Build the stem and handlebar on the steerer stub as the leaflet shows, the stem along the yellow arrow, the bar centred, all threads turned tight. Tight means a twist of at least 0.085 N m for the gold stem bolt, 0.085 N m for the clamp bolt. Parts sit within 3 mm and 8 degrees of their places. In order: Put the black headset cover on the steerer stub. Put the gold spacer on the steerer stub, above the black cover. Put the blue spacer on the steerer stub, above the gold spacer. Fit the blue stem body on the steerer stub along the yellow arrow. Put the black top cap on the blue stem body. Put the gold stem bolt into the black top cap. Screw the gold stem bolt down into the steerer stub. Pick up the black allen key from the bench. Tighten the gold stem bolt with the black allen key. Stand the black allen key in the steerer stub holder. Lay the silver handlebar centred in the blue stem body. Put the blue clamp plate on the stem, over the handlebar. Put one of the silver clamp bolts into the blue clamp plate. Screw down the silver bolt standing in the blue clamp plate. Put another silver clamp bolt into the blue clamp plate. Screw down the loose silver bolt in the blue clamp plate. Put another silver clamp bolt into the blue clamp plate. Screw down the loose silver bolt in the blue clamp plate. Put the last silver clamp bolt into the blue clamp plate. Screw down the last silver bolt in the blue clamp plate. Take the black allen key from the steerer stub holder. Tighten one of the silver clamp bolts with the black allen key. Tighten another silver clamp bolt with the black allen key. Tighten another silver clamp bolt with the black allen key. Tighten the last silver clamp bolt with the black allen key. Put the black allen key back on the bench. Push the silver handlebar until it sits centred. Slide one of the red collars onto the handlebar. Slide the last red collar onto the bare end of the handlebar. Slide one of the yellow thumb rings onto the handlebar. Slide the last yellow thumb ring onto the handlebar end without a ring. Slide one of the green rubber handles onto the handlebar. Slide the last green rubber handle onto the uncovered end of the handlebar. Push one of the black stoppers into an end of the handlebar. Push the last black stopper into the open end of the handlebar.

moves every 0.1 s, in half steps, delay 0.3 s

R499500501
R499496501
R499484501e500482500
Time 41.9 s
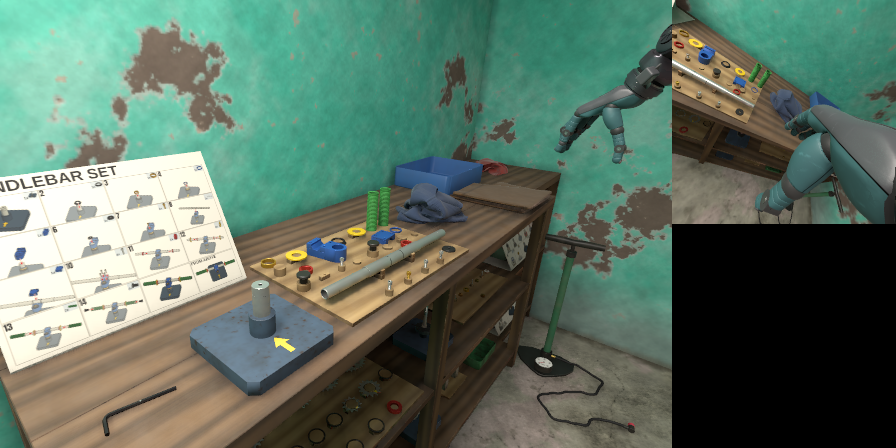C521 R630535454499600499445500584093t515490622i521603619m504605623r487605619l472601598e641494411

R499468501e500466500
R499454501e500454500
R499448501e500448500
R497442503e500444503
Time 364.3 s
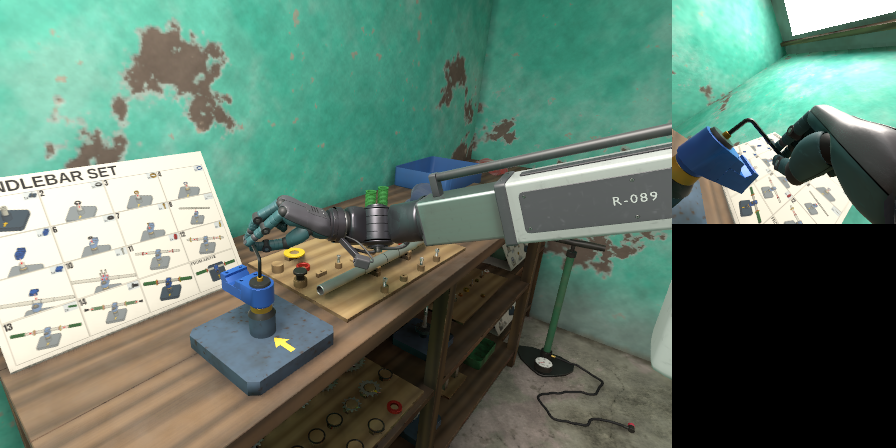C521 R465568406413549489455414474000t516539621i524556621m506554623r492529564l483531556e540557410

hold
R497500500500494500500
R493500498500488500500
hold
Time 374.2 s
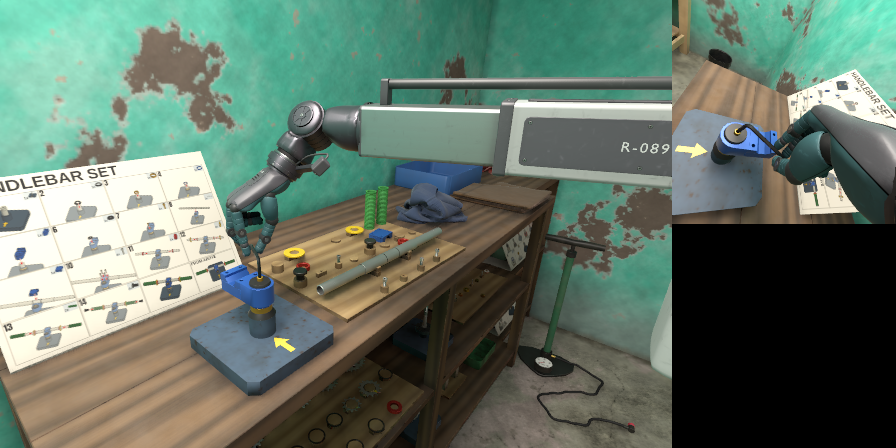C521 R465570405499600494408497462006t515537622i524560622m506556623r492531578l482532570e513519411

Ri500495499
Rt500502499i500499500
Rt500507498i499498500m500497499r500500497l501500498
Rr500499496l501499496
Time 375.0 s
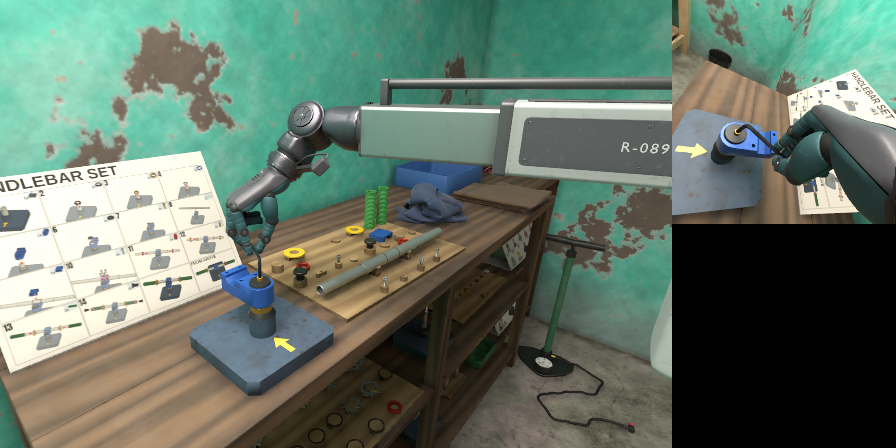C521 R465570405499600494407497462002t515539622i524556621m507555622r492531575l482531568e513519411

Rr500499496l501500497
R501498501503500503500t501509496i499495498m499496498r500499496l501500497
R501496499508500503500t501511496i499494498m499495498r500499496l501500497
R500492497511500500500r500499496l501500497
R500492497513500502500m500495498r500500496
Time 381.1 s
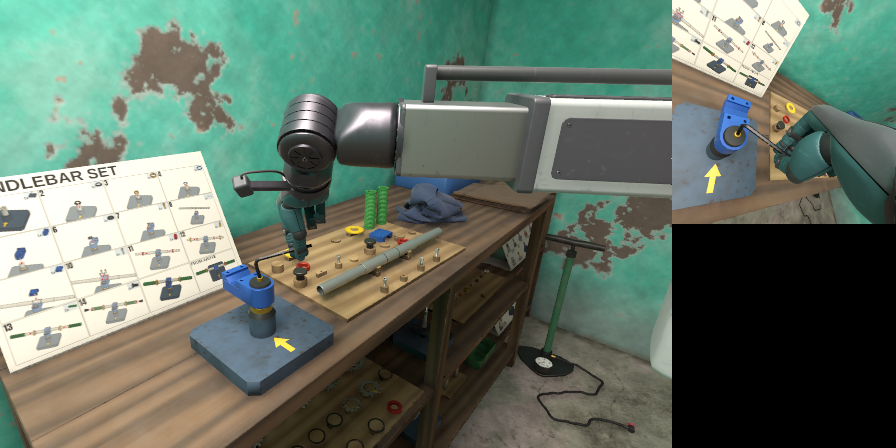C521 R486566393511599502470502595000t515542621i523553621m506551621r492529564l483531557e518514364

R500488503
hold
hold
Rt499506498i500496499
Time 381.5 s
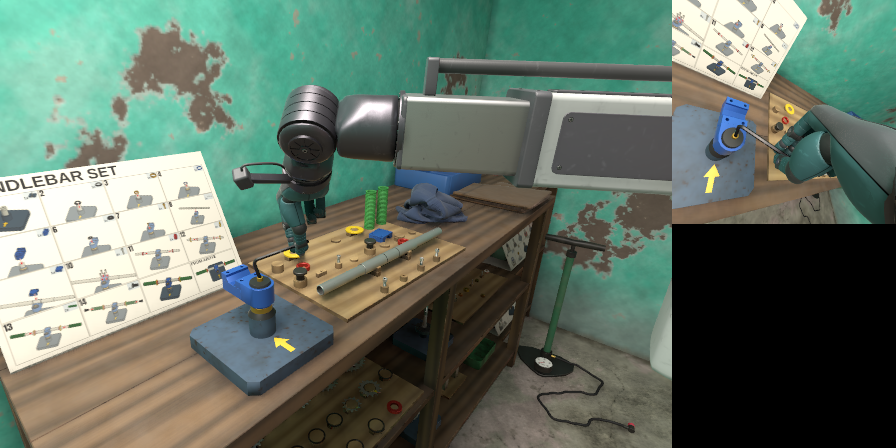C521 R486564393512599502470502595000t515542621i523554621m506551621r492529564l483531557e518513364

Rt500502500i500499500m500499500r500500499
Rt500500499i500501500m500501500r500500499l499500500
Rt500500499r499500500l499500500
Rt500500499m500501500r499500500l501500500
Ri500501500m500501499r500500501l501500500
Rt500499499i500503500m500503499r501500500
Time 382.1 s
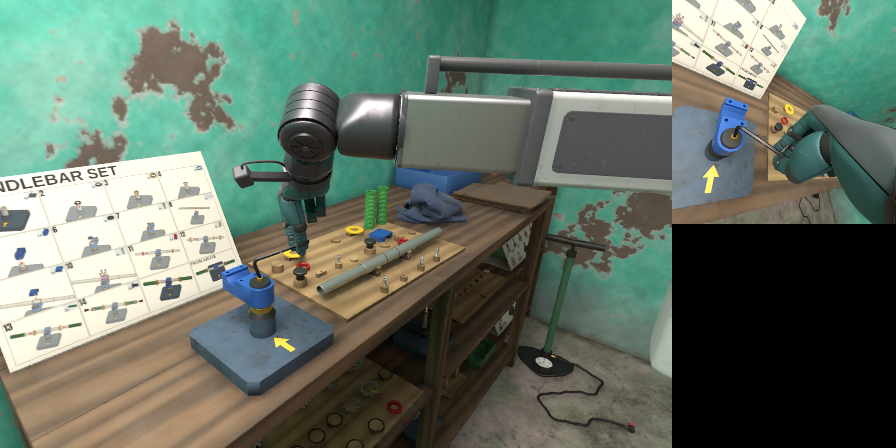C521 R486563393511599502470501595001t515538622i523555621m506553621r492529564l482531557e518512364

Rt501495499i500508501m500508500r500500503l500500502
Rt501491500i500509502m500512501r499501506l500501506
Rt500493501i500506501m500509502r499501506l500501510
Rm500504501l500501506
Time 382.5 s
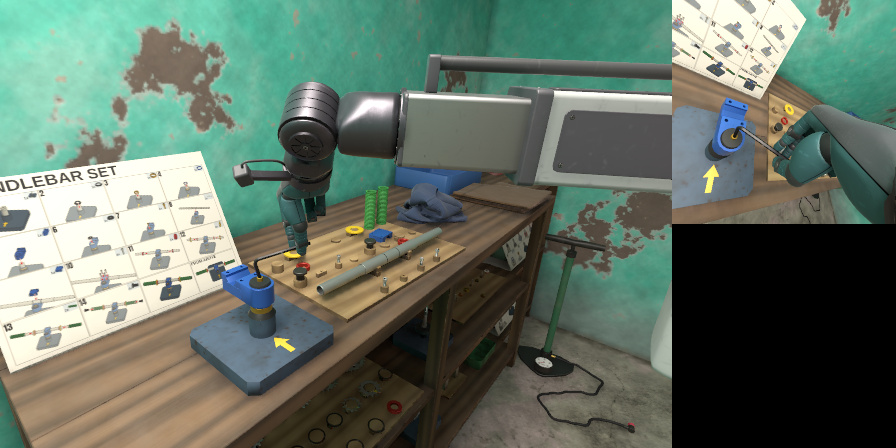C521 R486563393511599502470501595006t515536621i523559622m506557621r492529565l482530557e518512364

Rr500501503
Rt500501500r500501503l500501502
R503492503t500501500r500501503l500501504
R503486503r500501503l500501503
R500490503r500501503l500501502
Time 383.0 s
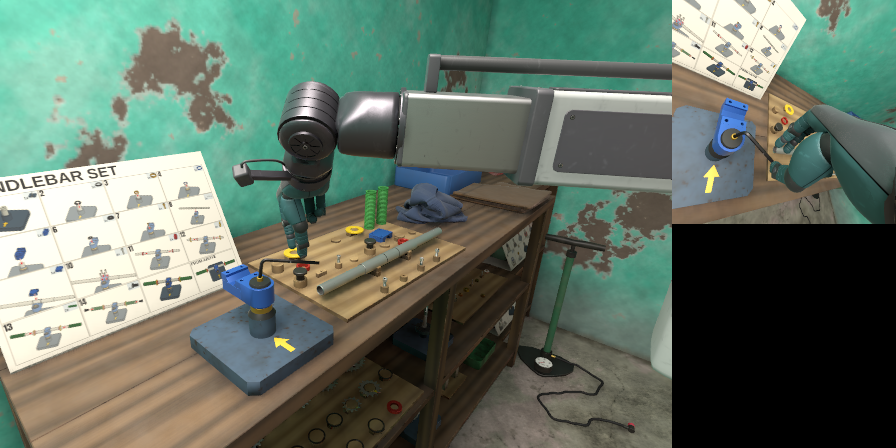C521 R486563393511599502470501595021t515529622i523564623m506565623r492530572l482531564e518512364

R500496503l500501502
Rr500500502l501500503
hold
Rt500501500m500499500
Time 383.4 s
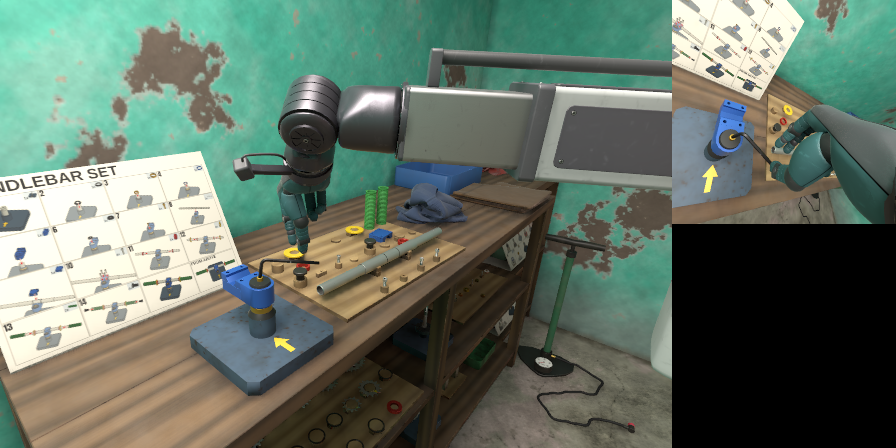C521 R486561393511599502470502595020t515530622i523564623m506565623r492531577l482533568e518511364

R503502503498500504500l500500501
R506502503497500511500
R510506505497500517500
R510510505497498520500
R507514504497500517500
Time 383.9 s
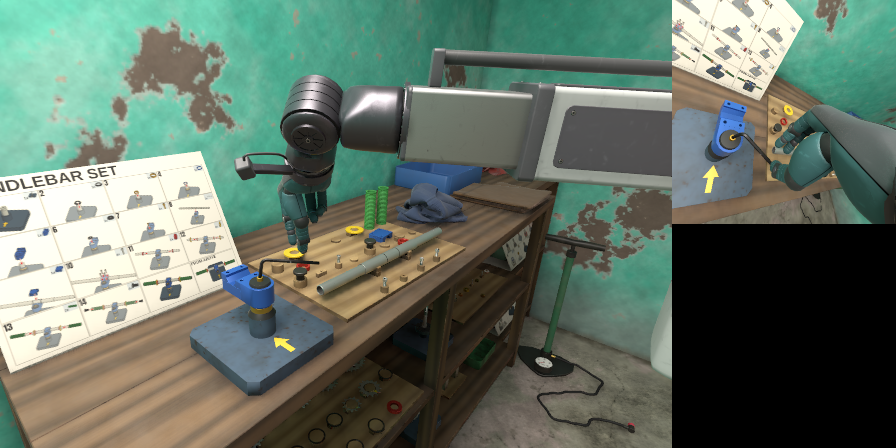C521 R487562393507600501470501595018t515531622i523564623m506564623r492531578l482532570e520511364

R507516504497500511500
R504510504
hold
R500500503
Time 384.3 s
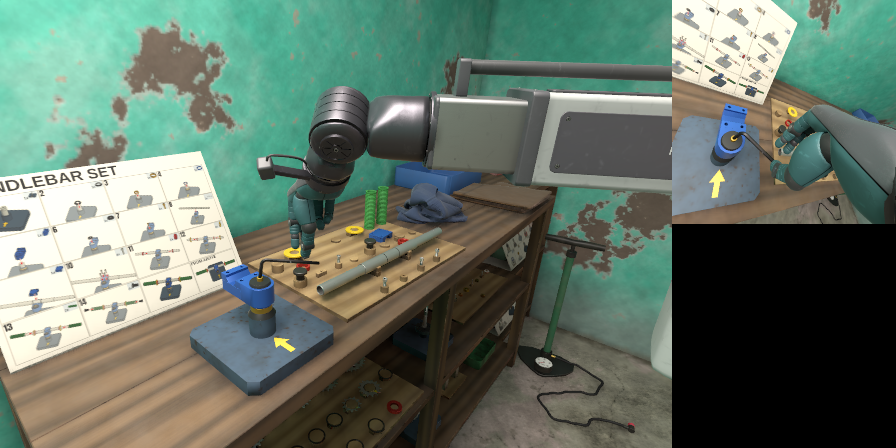C521 R488565393496600499470500595018t515531622i523564623m506564623r492531578l482532570e527514365

hold
R500502503
R500512503497504500500
R499522501494506497500
R499524501
R500520503
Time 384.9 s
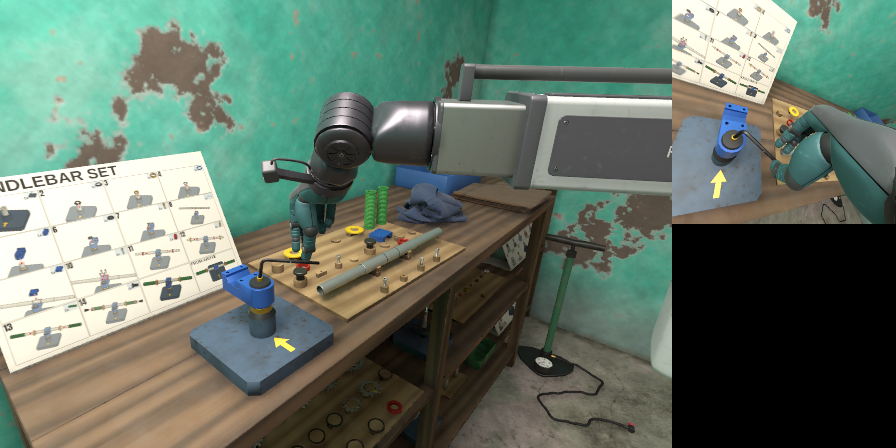C521 R488566393495600498470500595018t515531622i523564623m506564623r492531578l482532570e527515366

R500512503
hold
hold
Rt500502500i500498500m500499500
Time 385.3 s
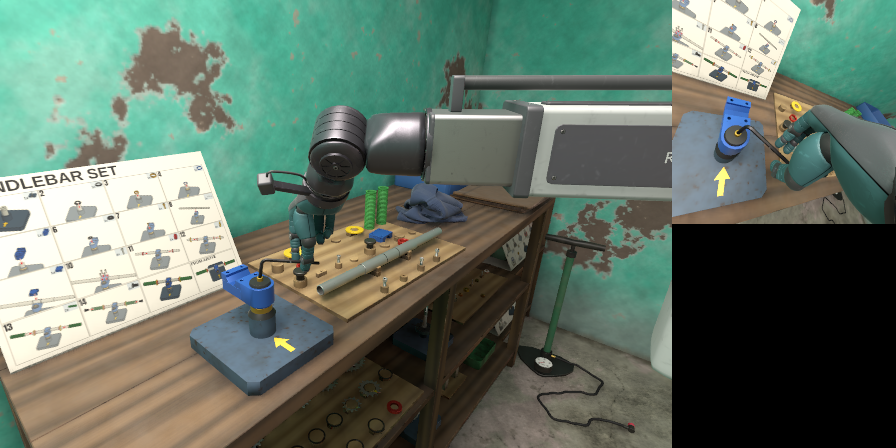C521 R488570393496600496472502596018t515531622i523564623m506564623r492531578l482532570e526518366

Rt500505500i501495499m500496500
hold
Rt500505500i500496499m500496500
Rt500504500i500499500m500496500
Rt500504500m500496500
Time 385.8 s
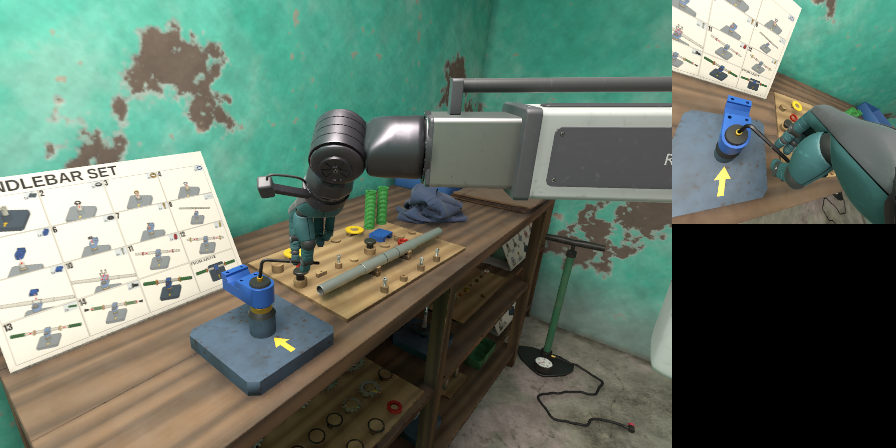C521 R488571393496600496472502596011t515535622i524560622m506561623r492531578l482532570e526518366

Rt500504500m500496500
Rt500504500i500498499m500496500
Rt500499500i500495499m500501500
Ri500498500m500501500
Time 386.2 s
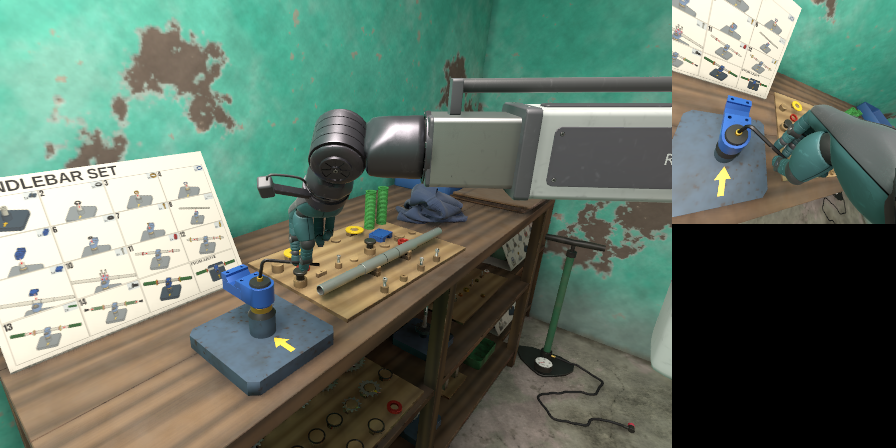C521 R488571393496600496472502596004t515539622i524559622m506557623r492531578l482532570e526518366

Ri500502500
Rt500507498i499505501m500497499r500500499
Rt501510497i499502500m500494498r500499496l501499497
Rl501499496
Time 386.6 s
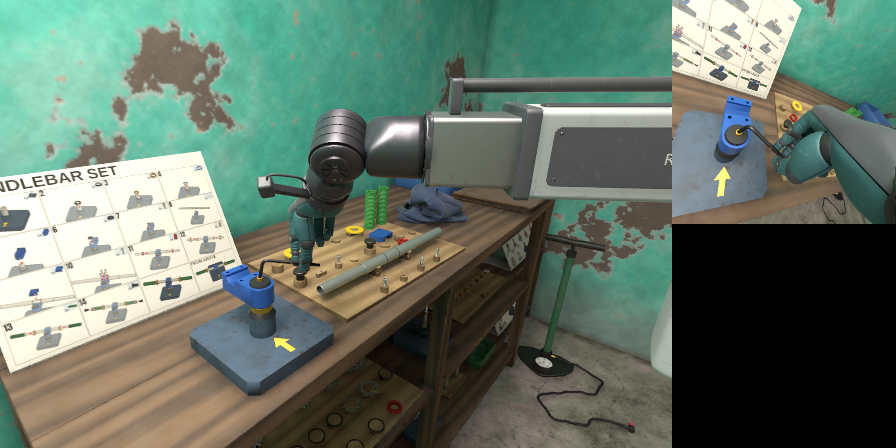C521 R488571393496600496472502596005t515538622i524557622m506557623r492531578l482532570e526518366

Rr500499496
Rt500506498r500499496l501499496
Rr500499496
Rt501507497m499493497r500499496l501500497
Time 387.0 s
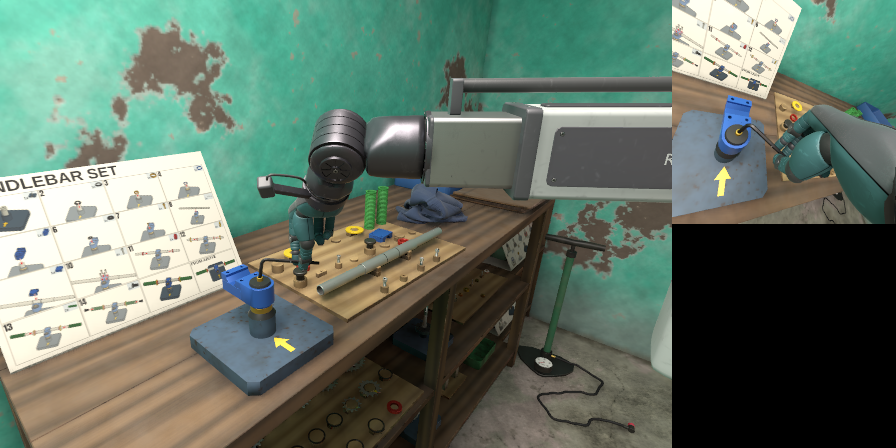C521 R488571393496600496472502596002t515541622i523559622m507557623r492530574l482531566e526518366

R499496501502500493500t501511496i500498500m499492497r500499496l501500497
R497492500503500489500i500497500r500499496l501500497
R494492500505500487500t501511496m499491497r500499496l501500497
R494492500505502487500m499491496r500499496l501500497
R493492498506500486500r500500496
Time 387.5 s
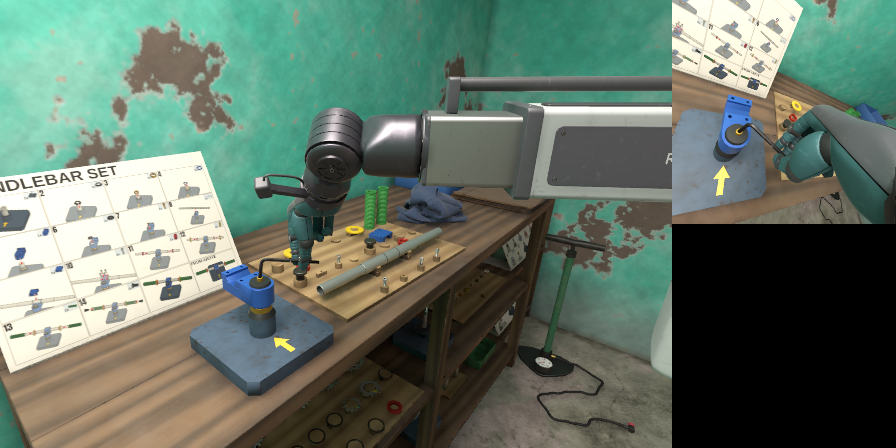C521 R488570393501600498472502596001t515542622i523559622m506556623r492529570l483530561e524518365

R493494498505500487500t501509497i499498500m500495498l500500498
R497496500502500493500r500500497
R500498503500500497500
Rt500508496i500497499m500494497r499501497
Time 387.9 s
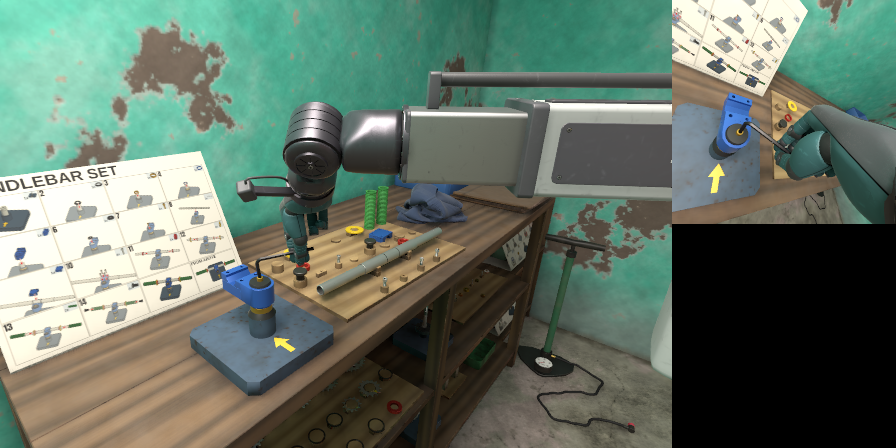C521 R486568392511599502473501596000t516547620i523558622m506552622r492528566l483530558e518517363

Rl501501500
hold
Rr500500499
R500498503
